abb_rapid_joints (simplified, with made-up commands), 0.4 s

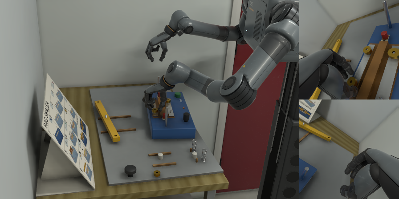R joints -12 43 -4 129 26 -71 26, 479 -330 209, 0 -1 -100, 100 0 0, 27, tips 17 25 123, 25 68 124, 6 69 124, -13 40 66. L joints 37 36 -75 104 16 -55 56, 494 -26 97, -1 0 -100, -85 53 1, 27, tips 16 -25 124, 25 -69 125, 6 -68 125, -13 -40 66. Torso joints 851. Base. Camera 591 1430 840, -4 -90 -44, -100 3 3
T_ROB_R: MoveAbsJ [-11.7,42.5,-4.4,128.7,25.9,-71.4,26.3], v10, fine, tool0;
T_ROB_R: g_MoveTo 26.9;
T_ROB_R: Set_thumb [17.3,25.2,123.0];
T_ROB_R: Set_index [25.5,68.5,124.3];
T_ROB_R: Set_middle [5.6,68.6,124.2];
T_ROB_R: Set_ring [-13.1,40.2,66.2];
T_ROB_L: MoveAbsJ [37.2,36.0,-74.5,104.2,15.6,-54.8,55.6], v10, fine, tool0;
T_ROB_L: g_MoveTo 26.5;
T_ROB_L: Set_thumb [16.2,-25.5,123.7];
T_ROB_L: Set_index [25.5,-68.8,125.0];
T_ROB_L: Set_middle [5.6,-68.2,124.6];
T_ROB_L: Set_ring [-13.1,-40.3,66.2];
Set_torso [850.7];
Set_base [0.0,0.0,0.0];

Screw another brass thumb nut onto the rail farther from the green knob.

T_ROB_R: MoveAbsJ [-11.7,42.5,-4.5,128.6,25.9,-71.3,26.3], v10, fine, tool0;
T_ROB_R: Set_thumb [17.2,25.0,123.0];
T_ROB_R: Set_index [25.2,69.4,124.3];
T_ROB_R: Set_middle [5.6,68.8,124.3];
T_ROB_R: Set_ring [-13.3,40.2,66.3];
T_ROB_L: MoveAbsJ [29.3,16.1,-68.3,92.8,-4.2,-89.3,93.5], v200, fine, tool0;
T_ROB_L: g_MoveTo 26.1;
T_ROB_L: Set_thumb [16.3,-25.6,123.7];
T_ROB_L: Set_index [25.3,-69.0,125.0];
T_ROB_L: Set_middle [5.6,-68.3,124.6];
T_ROB_L: Set_ring [-13.2,-40.5,66.7];
